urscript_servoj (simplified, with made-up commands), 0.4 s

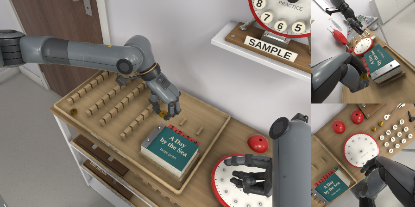R joints 38 74 -36 94 102 -90 95, 534 -314 168, -28 81 -52, 16 -50 -85, 45, tips 17 16 123, 26 78 125, 6 78 124, -13 40 66. L joints 58 35 -58 93 78 -59 -19, 578 -43 127, 1 1 -100, -20 98 0, 17, tips 17 -29 123, 25 -62 125, 6 -63 124, -14 -43 56. Torso joints 639. Base. Camera 193 -340 727, 50 43 -75, 67 -74 2
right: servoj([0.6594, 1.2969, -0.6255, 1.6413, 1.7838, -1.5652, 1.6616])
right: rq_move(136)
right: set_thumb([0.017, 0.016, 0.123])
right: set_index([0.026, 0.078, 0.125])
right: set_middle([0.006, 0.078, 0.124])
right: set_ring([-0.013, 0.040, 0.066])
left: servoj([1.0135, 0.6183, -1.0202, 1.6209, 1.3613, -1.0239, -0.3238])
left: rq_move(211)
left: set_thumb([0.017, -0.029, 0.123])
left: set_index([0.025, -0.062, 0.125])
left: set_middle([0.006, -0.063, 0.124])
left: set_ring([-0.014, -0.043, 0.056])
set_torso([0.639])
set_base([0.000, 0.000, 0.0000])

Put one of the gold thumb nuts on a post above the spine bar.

right: servoj([0.6597, 1.2968, -0.6256, 1.6418, 1.7834, -1.5654, 1.6626])
right: rq_move(135)
right: set_ring([-0.013, 0.040, 0.067])
left: servoj([1.0362, 0.5936, -0.9958, 1.6079, 1.5089, -1.1181, -0.5644])
left: rq_move(249)
left: set_thumb([0.019, -0.044, 0.118])
left: set_index([0.024, -0.054, 0.122])
left: set_middle([0.006, -0.056, 0.122])
left: set_ring([-0.013, -0.042, 0.057])
set_base([0.000, 0.000, -0.0001])
